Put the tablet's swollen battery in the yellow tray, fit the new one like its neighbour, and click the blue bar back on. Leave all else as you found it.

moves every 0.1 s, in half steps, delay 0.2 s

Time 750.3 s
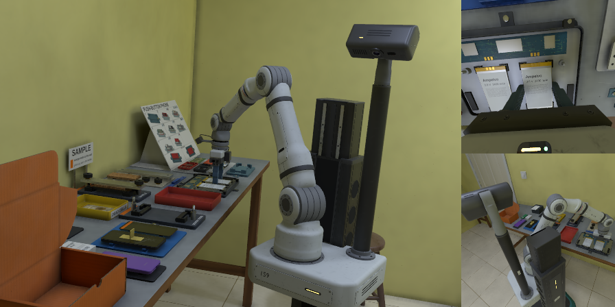C511 R494625722499600499524501597058e535521652

R500502500500500500500
hold
hold
R500498500
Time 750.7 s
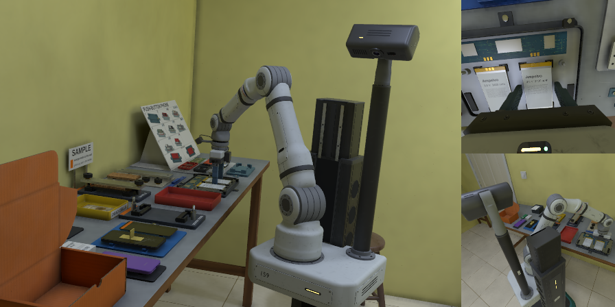C511 R494625722500600499524501597067e535521652

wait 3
R497482500500500500513
R492466499
R470464498
R443474498
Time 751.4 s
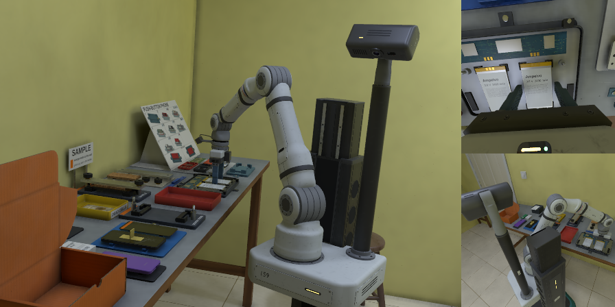C511 R494624722500600499524501597069e535521652

R418486498
R405494498
R400500499
R405500498
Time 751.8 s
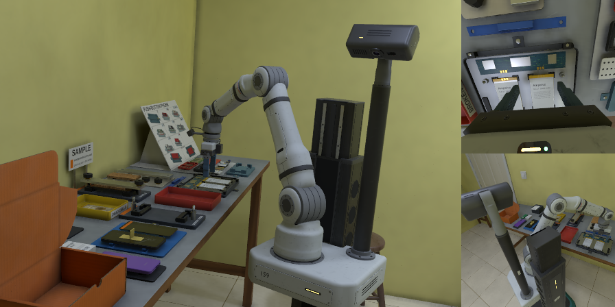C511 R483618721500600499524501597080e531522652

R419500497
R433500499
R449504499
R460506498
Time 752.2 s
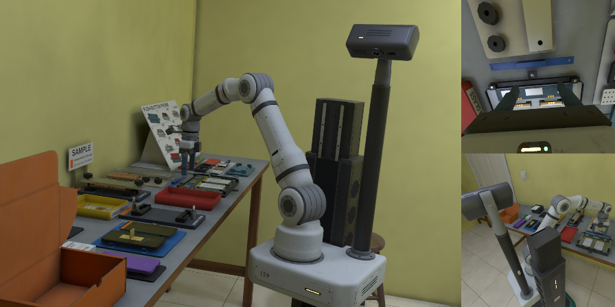C511 R464618721500600499524501597080e520528655

R474510500
R486514501
R496512501
R499508498
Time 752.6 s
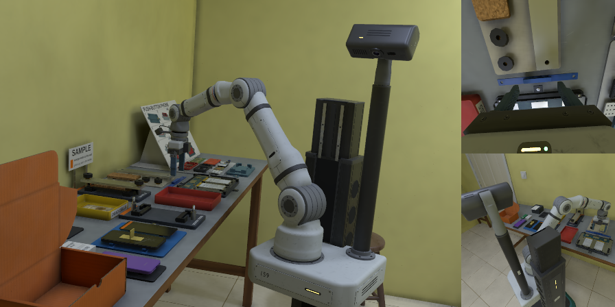C511 R455619721500600499524501597080e515532657

hold
hold
hold
R502512499
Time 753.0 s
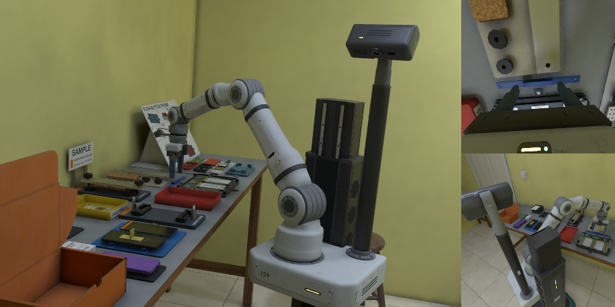C511 R454621721500600499524501597080e514533657

R502524499
R502526499
R502520499
R500514500
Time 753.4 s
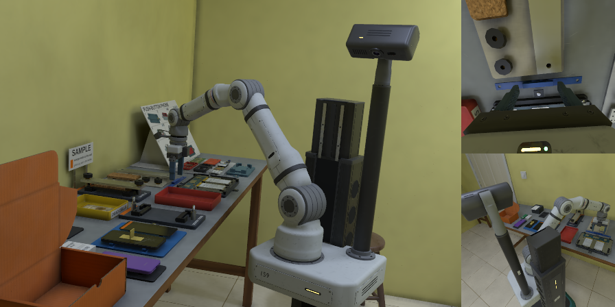C511 R454623721500600499524501597080e514533658

R500510500
hold
hold
R500500500500500500460
